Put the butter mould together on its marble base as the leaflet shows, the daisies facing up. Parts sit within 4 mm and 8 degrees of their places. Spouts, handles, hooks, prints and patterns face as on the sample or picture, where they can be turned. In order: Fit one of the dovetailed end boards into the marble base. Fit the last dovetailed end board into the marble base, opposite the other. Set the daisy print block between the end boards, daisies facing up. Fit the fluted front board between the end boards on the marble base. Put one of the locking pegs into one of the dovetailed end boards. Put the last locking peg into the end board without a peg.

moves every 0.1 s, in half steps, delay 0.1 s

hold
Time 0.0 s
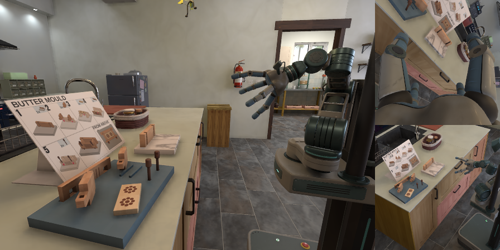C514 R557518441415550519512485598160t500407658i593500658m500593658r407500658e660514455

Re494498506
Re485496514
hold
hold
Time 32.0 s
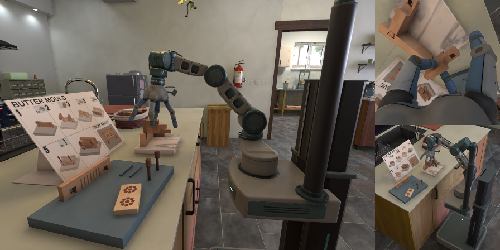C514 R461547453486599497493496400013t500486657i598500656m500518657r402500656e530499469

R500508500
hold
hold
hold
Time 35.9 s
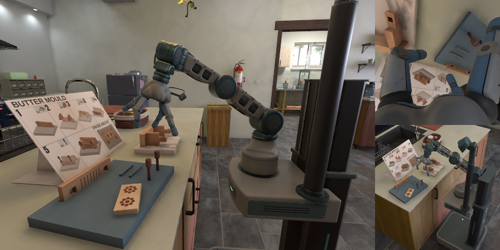C514 R462540413466594493448475418073t500454657i624500638m500546657r376500638e532511447

R501506396487538494500e451512449
R501512394488538490500e444506445
R499516395490538486500e445506441
R499520395493538483500e448508436
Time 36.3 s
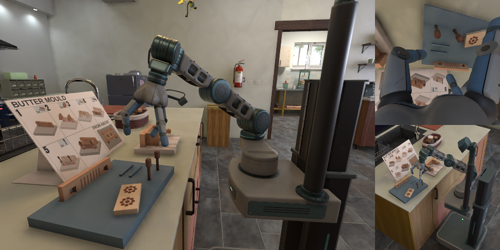C514 R462542391470595494426473439073t500454657i624500638m500546657r376500638e520512435

R501522396493540481500
R501528396496540478500
R499536399497540474500
R500544406499534475500
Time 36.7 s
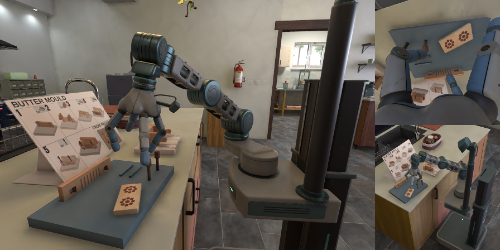C514 R462547369485599498407485465073t500454657i624500638m500546657r376500638e510512420

R500550418500528479500
R500548439502520486500
R498540464500510492500
R498526485
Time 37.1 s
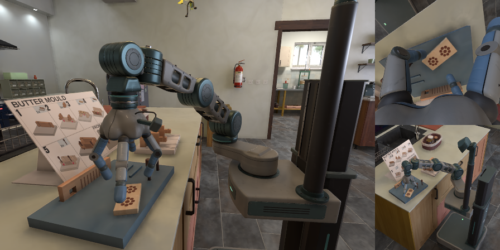C514 R462558354499600500401499484073t500454657i624500638m500546657r376500638e505512408

R499512496
R501504498499500502500
hold
R500500500500500500500
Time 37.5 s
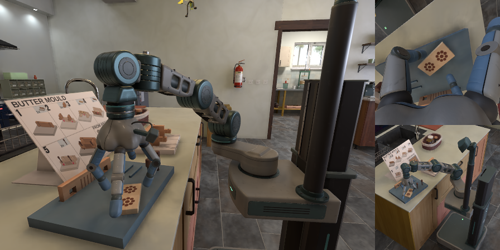C514 R462560352499600500401499485073t500454657i624500638m500546657r376500638e505513408

hold
hold
hold
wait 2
R499510502
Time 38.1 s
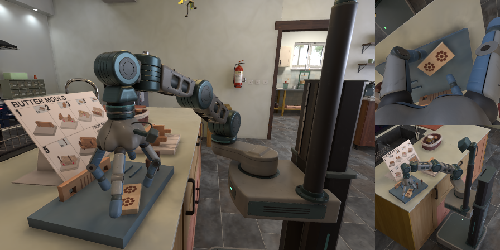C514 R462560352500600500401500485073t500454657i624500638m500546657r376500638e505513408

R501520502e503516503
R501532502e503520503
R499536502
R499534502501500498500
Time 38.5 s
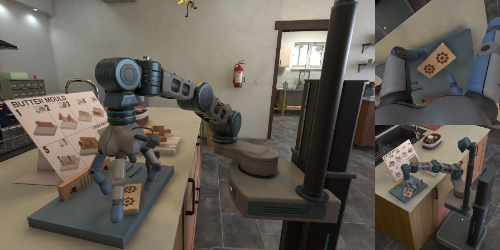C514 R462565353500600500401500485073t500454657i624500638m500546657r376500638e505516409

R499524502
R500512500
hold
hold
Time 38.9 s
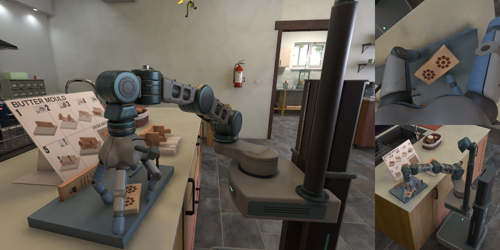C514 R462570353500600500401500485073t500454657i624500638m500546657r376500638e506517409

hold
Rt500504500m500495500
hold
Rt500504500
Rt500504500m500496500
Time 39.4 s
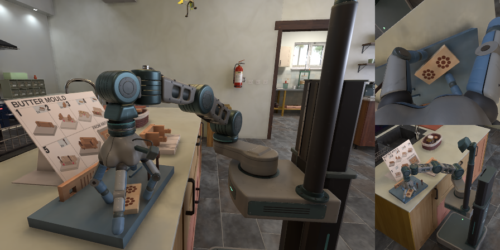C514 R462570353500600500401500485065t500458657i624500638m500542657r376500638e506517409

Rt500504500m500496500
Rt500504500m500496500
Rt500504500m500496500
Rt500504500m500496500
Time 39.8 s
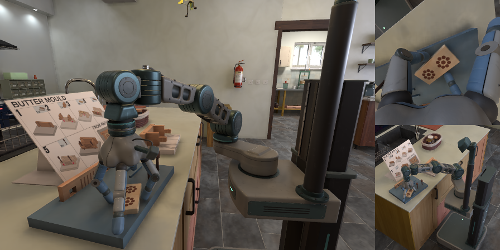C514 R462569353500600500401500485056t500462657i624500638m500537657r376500638e506517409

Rt500504500m500496500
Rt500504500m500496500
Rt500499500m500501500
Rt500507498i499500501m500488496r501500501
Rt500515494i496500504m500476490r504500504
Rt500521491i493500506m500469485r507500506
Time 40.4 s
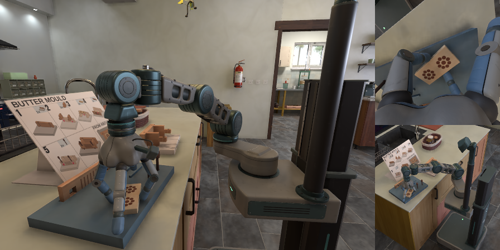C514 R462570353500600500401500485048t500466657i623500639m500533657r377500639e506517409

R502490501i493500506r507500506e499488504
R501474502i493500506m500469485r507500506
R501458509i493500505r507500505
R504450516i493500505r507500505
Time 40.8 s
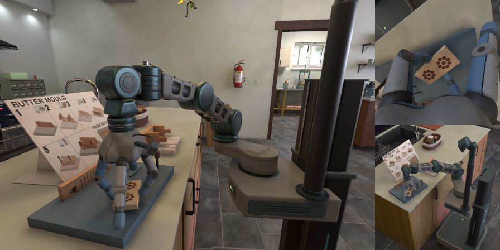C514 R462565354500600500401500485047t500468656i614500646m500533657r386500646e506513409

R506444523
R507440538500502500500i493500504r507500504
R511436560499504502500
R516436578501506502500i494500503r505500503
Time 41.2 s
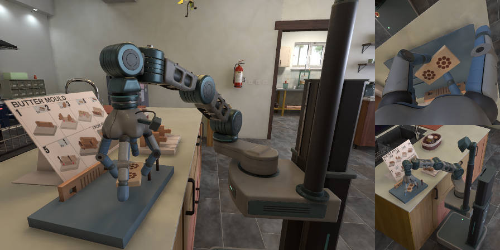C514 R464552362500600500401500486047t500468656i606500651m500533657r394500651e508507415

R519444589502506501500i494500503r506500503
R519454594500506500500i494500503r506500503e546394589
R520462598500506500500i494500503
R525468608500506500500r504500502
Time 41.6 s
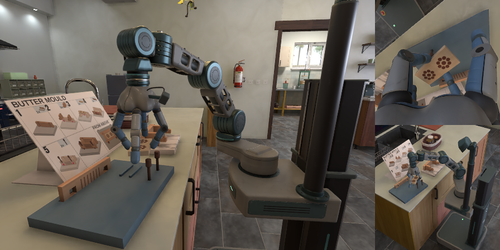C514 R467542380498600500401498490046t500468656i600500655m500533657r400500654e517492432

R526474613500506500500
R524482606502504501500
R521488603502506501500
R522492607500506500500
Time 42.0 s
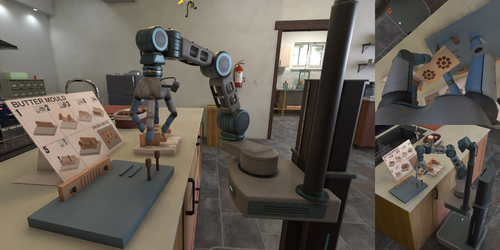C514 R472538404497600500400497494046t500468656i598500656m500533657r402500656e529487447

R522498607500506500500
R520504605502506501500
R520510605502506501500e560492543
R520514605500506500500e572474539
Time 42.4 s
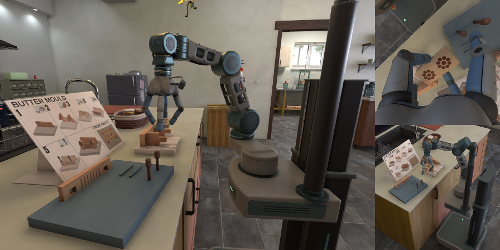C514 R477538426496600500400496499046t500468656i598500656m500533657r402500656e541486457

R521520603502506501500e571462534
R524526612506506502500
R524538618503506503500e560494514
R523550603501506502500e551516444
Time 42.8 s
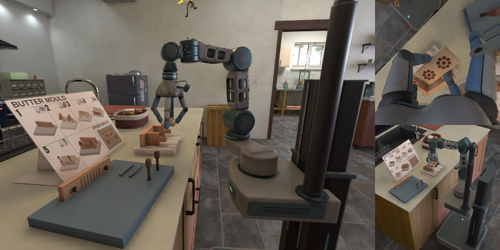C514 R482543448496600500400496503046t500468656i598500656m500533657r402500656e555481463

R515562586502506501500e535516440
R519580581
R519586567502504501500
R508574542
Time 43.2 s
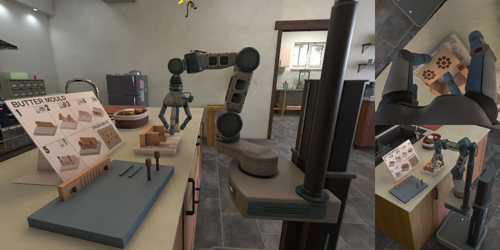C514 R485558464495600499400495506046t500468656i598500656m500533657r402500656e559482456

R500556519
R500534506502502501500
R501514502
R500504500
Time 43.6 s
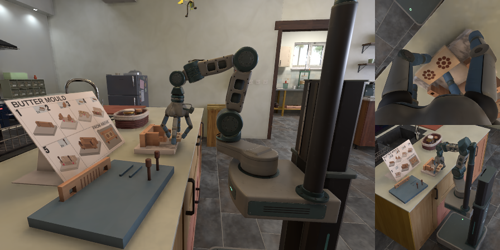C514 R486566467495600500400495506046t500468656i598500656m500533657r402500656e558482457

hold
hold
Rt500517494i507500496r493500496
Ri512500493r488500493
Ri512500493r488500493
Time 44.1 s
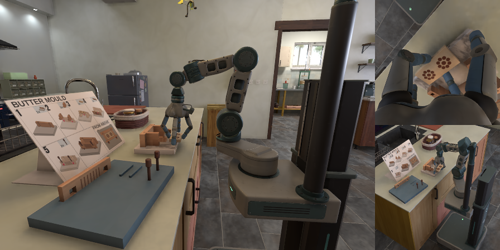C514 R485566467495600500400495507047t500467656i603500653m500533657r397500653e558482457

Ri512500493r488500492
Ri511500492r489500492
Ri510500492r490500492
Ri508500494r490500492
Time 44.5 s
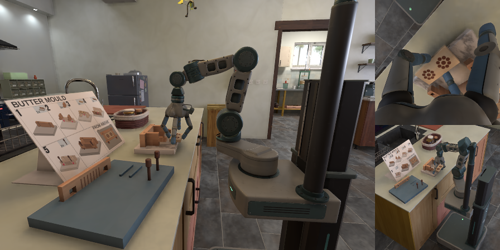C514 R485566467495600500400495507047t500467657i615500645m500532657r385500645e558482457

Ri509500492r491500492
hold
hold
R497506497502500501500
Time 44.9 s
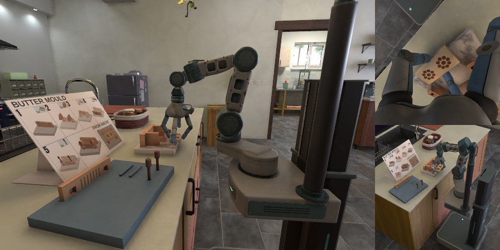C514 R485566467495600500400495507047t500467657i625500637m500532657r375500637e558482457

R490512497504500501500
R480510498
R468504501
R460502502
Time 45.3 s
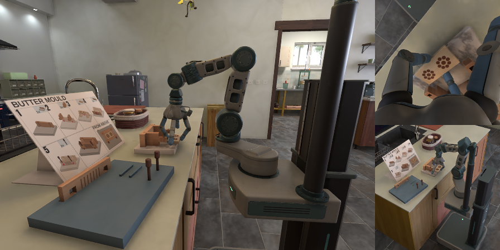C514 R481568466495600502400495506047t500467657i626500636m500532657r375500637e553481457

R456500501
R464502502
R476502503
R489500501
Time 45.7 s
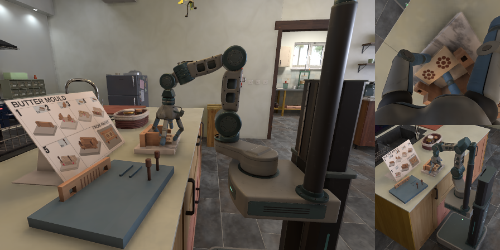C514 R474568467495600502400495507047t500467657i626500636m500532657r375500637e545481457

R496500499
hold
R500500500
hold
Rt500509497i502500498m500484494
Rt500500499i499500500m500499500r501500500
Rt500498500i500500501m500502500r501500500
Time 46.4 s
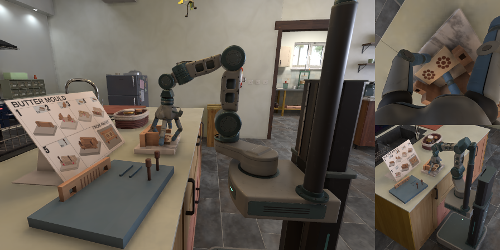C514 R473568467495600502400494506047t500466657i626500636m500533657r375500637e545481456

Rt500496500m500504500r499500499
hold
hold
Rm500502500r498500499
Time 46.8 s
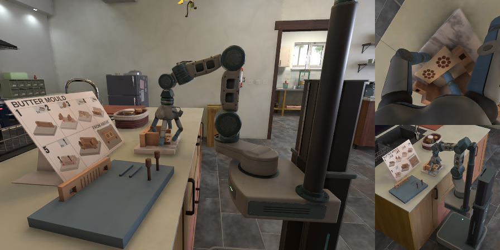C514 R473568467495600502400494506056t500462657i626500637m500537657r377500638e545481456

Rt500499500i499500501m500503500r499500500
R502490501
R504472501499500498500t500499501i499500501
R525468499
